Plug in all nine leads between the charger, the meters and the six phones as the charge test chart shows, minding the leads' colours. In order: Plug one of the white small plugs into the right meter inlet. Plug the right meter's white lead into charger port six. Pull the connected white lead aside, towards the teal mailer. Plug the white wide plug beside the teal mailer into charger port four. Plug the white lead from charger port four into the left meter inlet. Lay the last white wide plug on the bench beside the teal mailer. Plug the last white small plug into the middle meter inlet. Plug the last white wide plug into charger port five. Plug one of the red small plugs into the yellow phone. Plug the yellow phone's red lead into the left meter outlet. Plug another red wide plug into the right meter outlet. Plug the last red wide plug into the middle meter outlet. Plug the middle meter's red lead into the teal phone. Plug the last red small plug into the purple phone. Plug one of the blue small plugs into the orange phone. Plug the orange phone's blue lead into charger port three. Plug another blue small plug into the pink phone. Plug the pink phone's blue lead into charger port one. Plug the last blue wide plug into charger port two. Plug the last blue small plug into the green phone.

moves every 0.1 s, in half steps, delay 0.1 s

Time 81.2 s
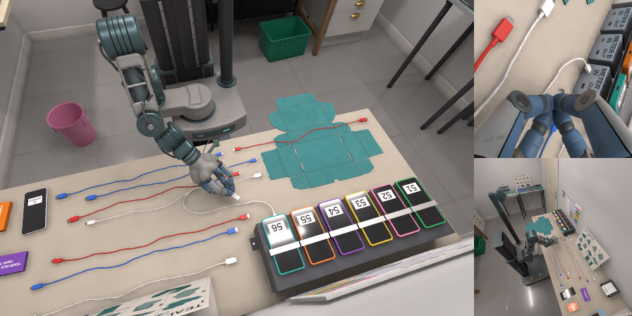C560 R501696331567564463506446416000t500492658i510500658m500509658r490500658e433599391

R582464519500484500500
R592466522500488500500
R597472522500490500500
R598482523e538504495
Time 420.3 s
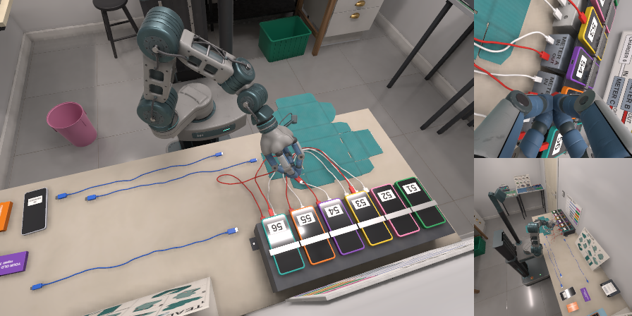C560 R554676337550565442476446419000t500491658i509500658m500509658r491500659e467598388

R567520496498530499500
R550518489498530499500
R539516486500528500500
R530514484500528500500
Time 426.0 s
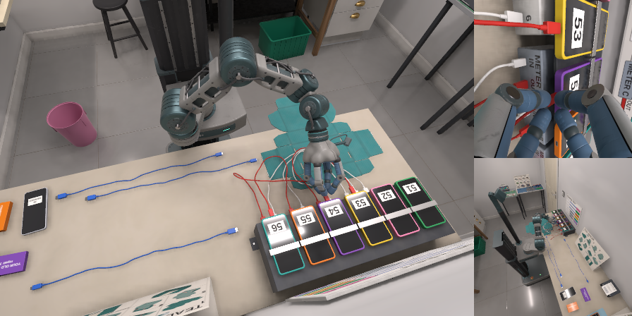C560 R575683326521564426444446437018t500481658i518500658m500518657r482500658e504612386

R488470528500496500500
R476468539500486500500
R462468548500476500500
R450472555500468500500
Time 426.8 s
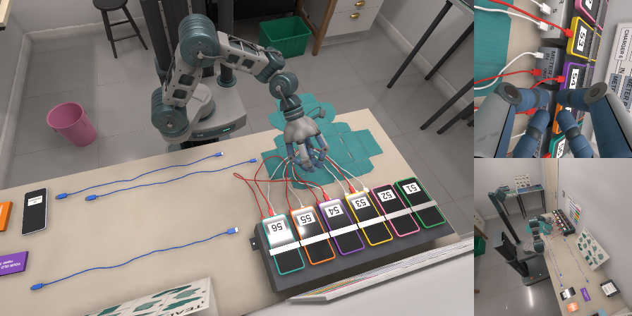C560 R561673345544564437467446423020t500481658i519500658m500520658r481500658e471597389

R444506527502462501500e398476484
R442508522501462503500
R442508518501462503500
R446510513502462501500
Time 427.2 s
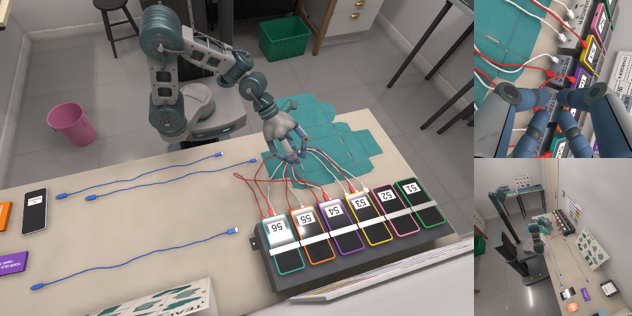C560 R549674351559564451490445417020t500481658i519500658m500520658r481500658e450594387

R445514510502460501500e417498523
R445514510502460501500e431500535
R446514509502462501500e451500536
R450516506502462501500e471500530
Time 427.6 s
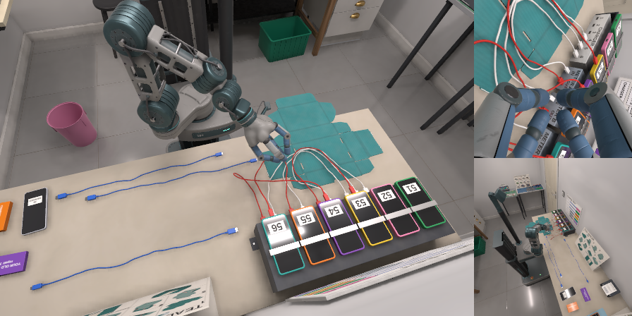C560 R538676354570565469514446417020t500481658i519500658m500520658r481500658e435594393

R453516505500460500500e493500519
R451518504501460498500
R452520502503460499500
R455526500502460501500
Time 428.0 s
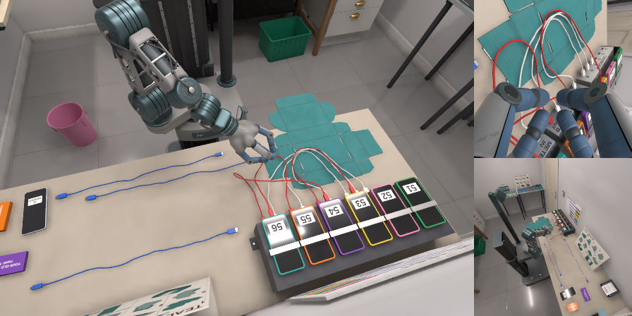C560 R528680356576564489536446424020t500481658i519500658m500520658r481500658e435594394

R457530501500460500500e515516449
R462540501501462498500e515522436
R463546502501464498500e514526429
R474544498502470501500e512526437
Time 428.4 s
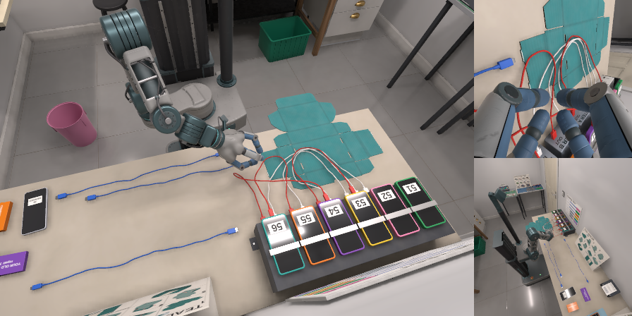C560 R519687358576564511555445437020t500481658i519500658m500520658r481500658e438597383

R482536500502478501500
R490520502
R497508501500496500500
hold
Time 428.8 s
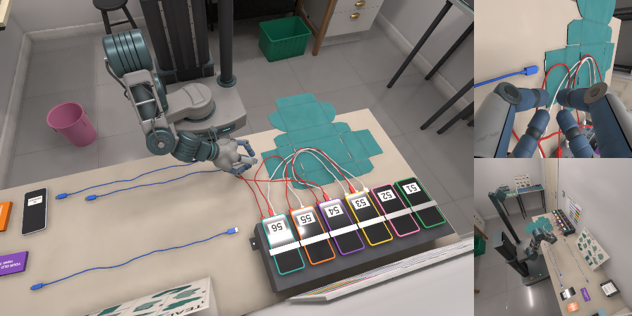C560 R516693358574564521563446444020t500481658i519500658m500520658r481500658e439600376

hold
hold
R500520518500506500500t500503499i496500498m500496498r504500498
R501540534500510500500t500508496i487500494m500487494r513500494
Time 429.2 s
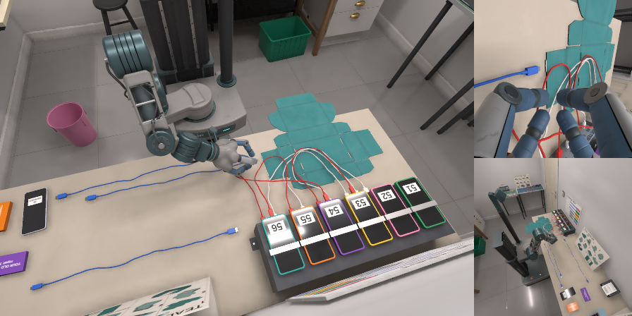C560 R516695359574564520562446443019t500481658i519500657m500519657r481500658e439601376

R503548539500510500500t500504499i495500498m500495498r506500498
R504546531500508500500t500508496i488500494m500488494r512500494
R505538521t500512493i483500489m500482489r518500489
R504528511499502502500t500499501i501500501m500500501r500500501
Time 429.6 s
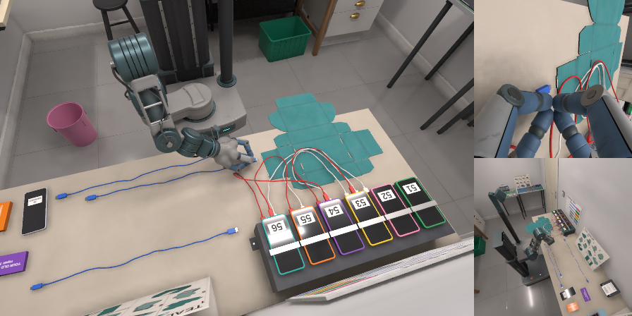C560 R517704365575564516559446440003t500488654i510500653m500511654r490500654e443603374

R503516504t500497502i503500502m500503502r497500502
R502508501
R500504500t500497502i505500503m500504502r495500502
hold
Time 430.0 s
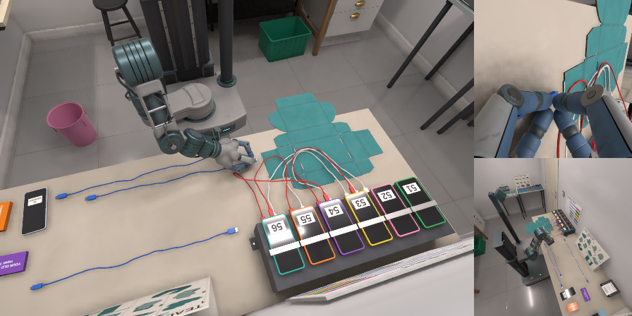C560 R517706366575565515559446440010t500485656i513500656m500514656r487500656e444604373

Ri503500502
R500500500
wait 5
Re496506504
Re496504507
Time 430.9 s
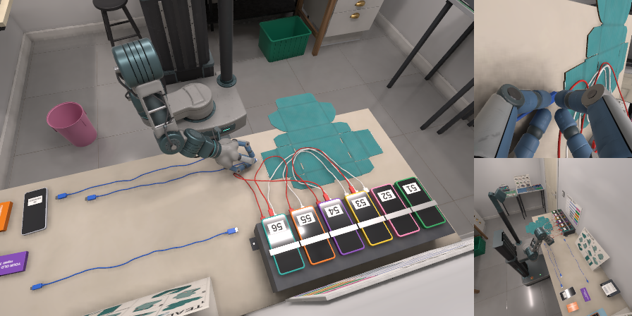C560 R517707366575565515559446440014t500484658i516500658m500516657r484500657e444604373

hold
hold
hold
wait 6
R500498500
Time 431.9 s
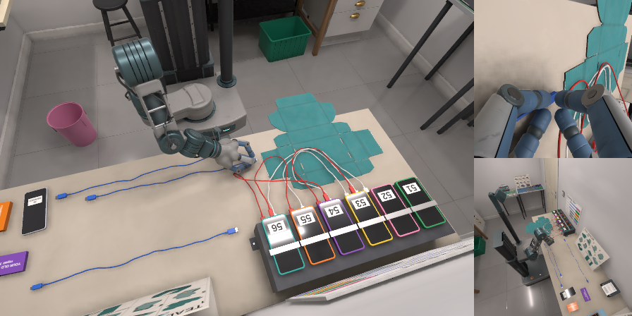C560 R517707366575565515559446440014t500484658i516500658m500516657r484500657e444604374

R500496500
Re492510516
R500502500e493512519
hold
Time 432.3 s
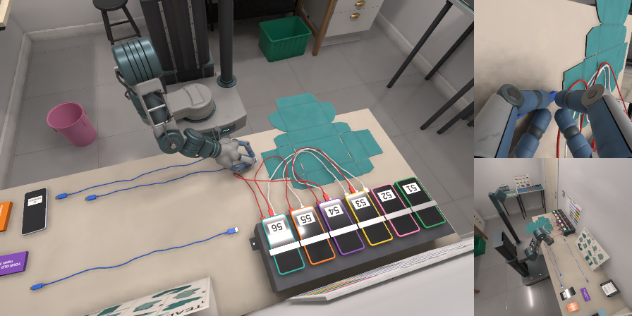C560 R517706366575565516559446440014t500484658i516500658m500516657r484500657e443605376

hold
hold
hold
hold
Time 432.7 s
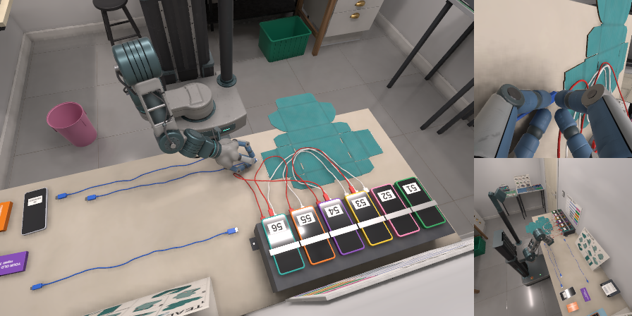C560 R517706366575565515559446440014t500484658i516500658m500516657r484500657e443605376

R500498500
R500496500
R500498500
R500502500
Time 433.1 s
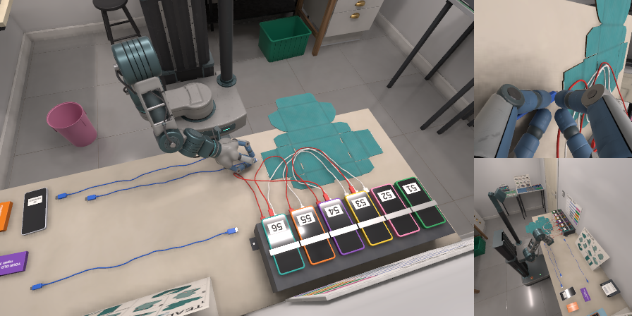C560 R517706366575565515559446440014t500484658i516500658m500516657r484500657e442605377

R500504500
hold
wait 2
Rt500505500i495500500m500496501r504500501
hold
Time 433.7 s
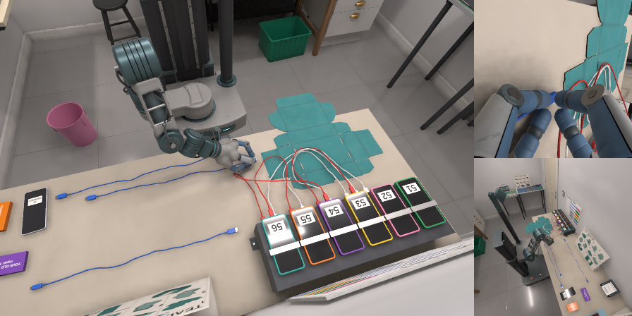C560 R517706366575565515559446440014t500484658i516500658m500516657r484500657e443605376

Rt500506500i495500500m500495500r505500500
Rt500506500i494500500m500494500r506500500
Rt500506499i494500499m500494499r506500499
Rt500506499i493500499m500493499r507500499
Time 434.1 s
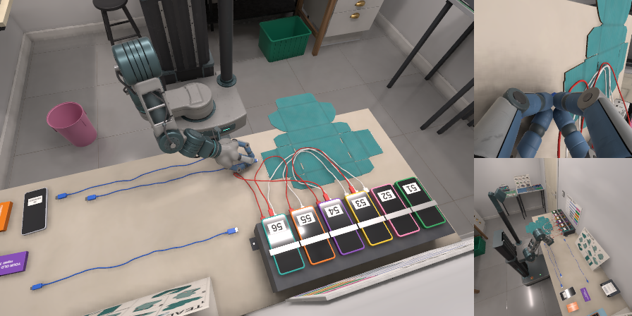C560 R517706366575565515559446440004t500489659i512500659m500512659r488500659e443605376

Rt500514493i481500490m500482490r518500490
Rt500524484i466500476m500467476r534500476
Rt500532477i455500462m500456463r543500463
Rt500531477
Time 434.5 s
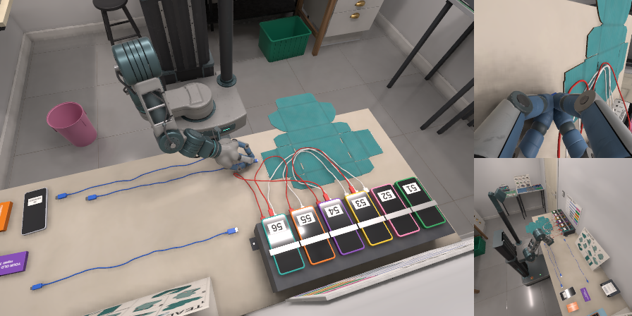C560 R517706366575565515559446440000t500492658i510500659m500509658r490500658e443605376

Ri457500463m500458464
hold
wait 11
R500498500
R500492500
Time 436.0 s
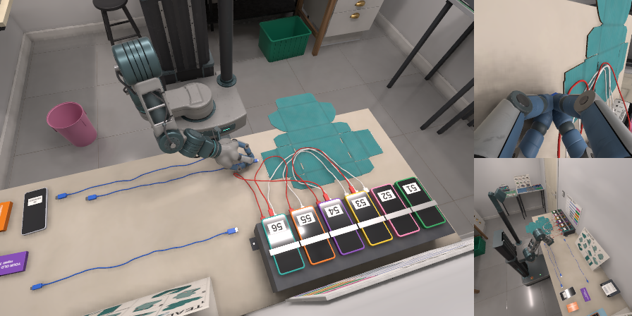C560 R517706366575565515559446440000t500492658i509500658m500509658r490500659e443605376

R500486500
R497480496
R493472492
R491468487
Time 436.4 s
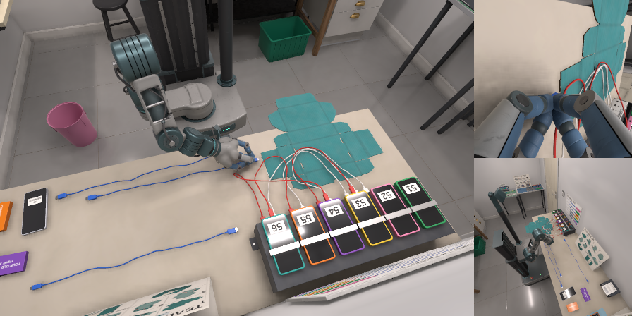C560 R517703365575565515559446440000t500492658i509500658m500509658r490500659e441603379

R489468486
R494478490
hold
hold
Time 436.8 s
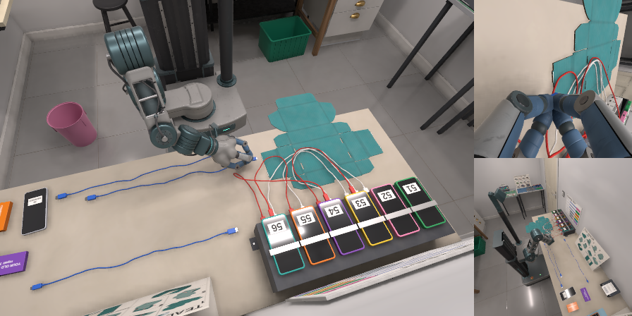C560 R515698363575565515559446440000t500492658i509500658m500509658r490500659e438601381

hold
hold
R519482498500504500500
R540462496500508500500
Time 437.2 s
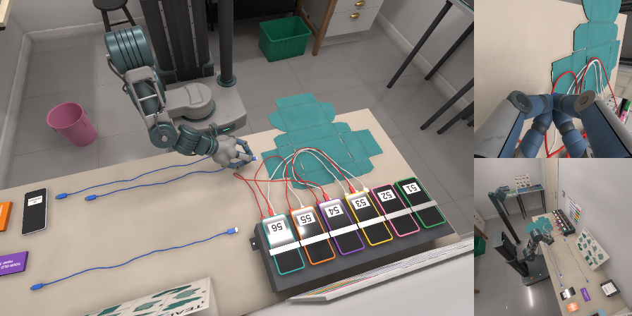C560 R516696363575565515558446439000t500492658i509500658m500509658r490500659e439601382

R562450493500514500500
R572450491500520500500
R573456488500526500500
R571462484500530500500
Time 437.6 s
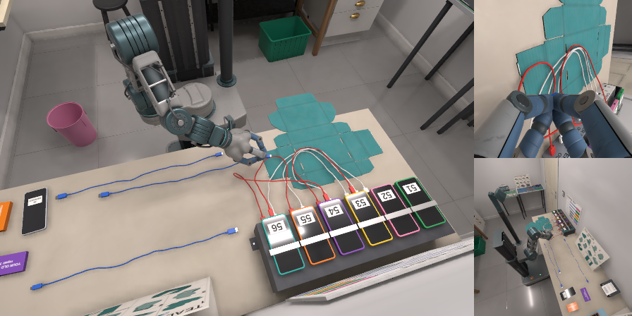C560 R531687361576565505550446432000t500492658i509500658m500509658r490500659e441597388

R563470482498530499500
R554476482498530499500
R545482482498532499500
R540484482500532500500
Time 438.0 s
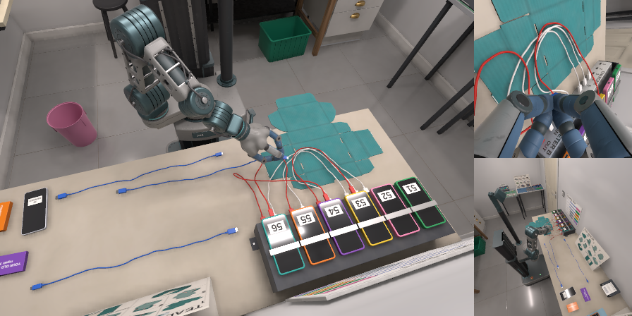C560 R542681356575565488534446423000t500492658i509500658m500509658r490500659e444596392

R534488481500530500500
R530492480500530500500
R526494480498532499500
R523496480497532501500e526502497
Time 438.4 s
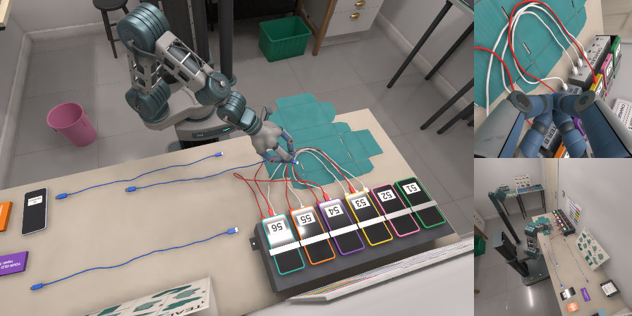C560 R549679352571564472516446417000t500492658i509500658m500509658r490500659e448596393

R517498480499532502500e530502490
R514502478500530500500e532502489
R509502478498530499500e535502493
R505502480497530501500e538504495
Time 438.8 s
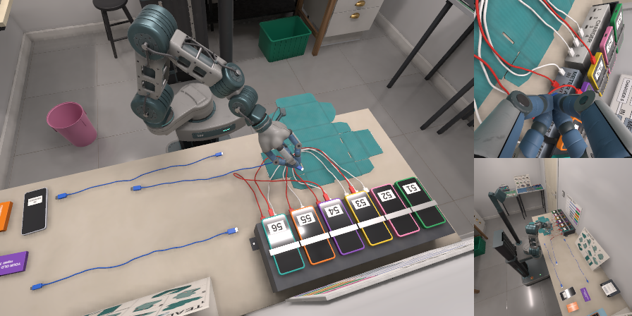C560 R552679347563564457498446416000t500492658i509500658m500509658r490500659e454596391

R505502480500532500500e539504493
R503502481500532500500e541504494
R499504479499532502500e544504493
R497504479497530501500e546504494
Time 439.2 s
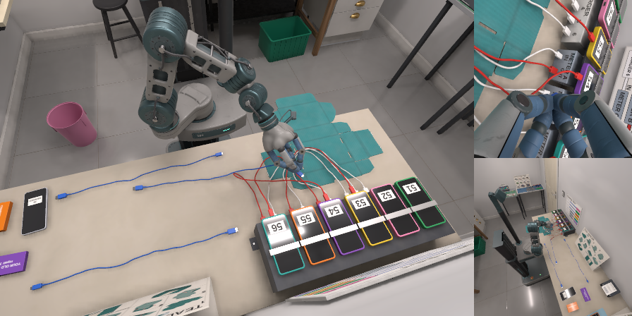C560 R552679343552565444479446418000t500492658i509500658m500509658r490500659e462597389

R499506475498530499500e547506495
R497504474500530500500
R497504471499532502500
R496506469499530502500
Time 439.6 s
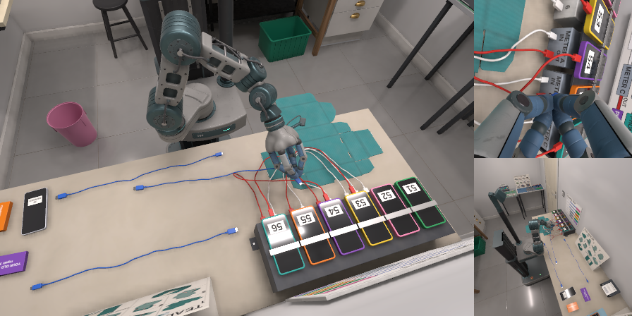C560 R551680337539564434462446425000t500492658i509500658m500509658r490500659e471599389

R495510462500530500500
R495510457500530500500
R495512462500526500500
R497510470500518500500
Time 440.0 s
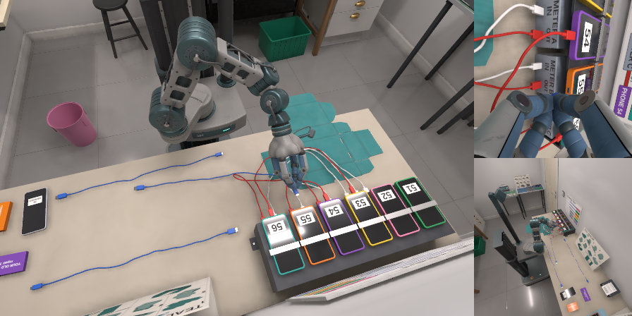C560 R550682329524565428447446434000t500492658i509500658m500509658r490500659e481602387

R498506481498510499500
R499502493
hold
hold
